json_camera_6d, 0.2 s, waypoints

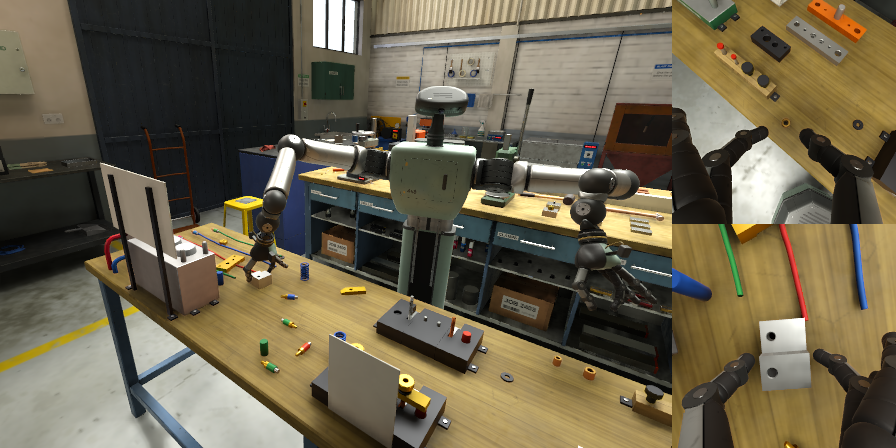R -277 180 1255, -23 81 54, 70 -25 67, 68, tips 0 -44 145, 23 102 129, 0 42 147, -23 101 131. L 651 194 843, -2 97 -25, -100 -2 1, 35, tips 0 27 145, 23 -102 129, 0 -26 146, -23 -102 129. Base. Camera 655, 2 -94 -35
{"right": {"position": [-0.277, 0.180, 1.255], "rotation": [-0.679, -0.535, 0.502, 0.696, -0.253, 0.672], "gripper": 0.068, "thumb": [0.000, -0.044, 0.145], "index": [0.023, 0.102, 0.129], "middle": [0.000, 0.042, 0.147], "ring": [-0.023, 0.101, 0.131]}, "left": {"position": [0.651, 0.194, 0.843], "rotation": [-0.001, -0.248, -0.969, -1.000, -0.022, 0.006], "gripper": 0.035, "thumb": [0.000, 0.027, 0.145], "index": [0.023, -0.102, 0.129], "middle": [0.000, -0.026, 0.146], "ring": [-0.023, -0.102, 0.129]}, "base": [0.000, 0.000, 0.000]}

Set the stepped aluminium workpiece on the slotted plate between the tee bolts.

{"right": {"position": [-0.277, 0.189, 1.260], "rotation": [-0.680, -0.534, 0.502, 0.695, -0.252, 0.673], "gripper": 0.068, "thumb": [0.000, -0.044, 0.145], "index": [0.023, 0.102, 0.129], "middle": [0.000, 0.042, 0.147], "ring": [-0.023, 0.104, 0.128]}, "left": {"position": [0.651, 0.195, 0.843], "rotation": [0.000, -0.247, -0.969, -1.000, -0.023, 0.006], "gripper": 0.036, "thumb": [0.000, 0.028, 0.145], "index": [0.023, -0.103, 0.129], "middle": [0.000, -0.026, 0.146], "ring": [-0.023, -0.103, 0.129]}, "base": [0.000, 0.000, -0.001]}
